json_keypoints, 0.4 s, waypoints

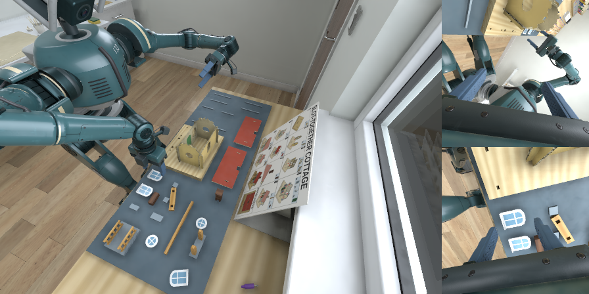R 361 -171 71, -1 1 -100, 100 -1 -1, 65. L 372 223 218, -29 -85 -43, 31 -51 80, 100. Base. Camera 707 -468 679, -20 62 -76, 93 37 5
{"right": {"points": [362.6, -171.9, 191.4, 318.9, -170.8, 71.8, 404.0, -171.2, 71.0]}, "left": {"points": [406.6, 325.7, 269.7, 390.5, 192.6, 265.7, 353.2, 253.9, 169.8]}, "base": [0.0, 0.0, 0.000]}

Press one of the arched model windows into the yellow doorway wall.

{"right": {"points": [358.2, -171.2, 174.5, 315.8, -170.0, 54.5, 400.8, -170.4, 54.5]}, "left": {"points": [406.4, 325.6, 269.8, 390.3, 192.6, 265.7, 353.1, 253.9, 169.8]}, "base": [-0.1, 0.0, 0.000]}
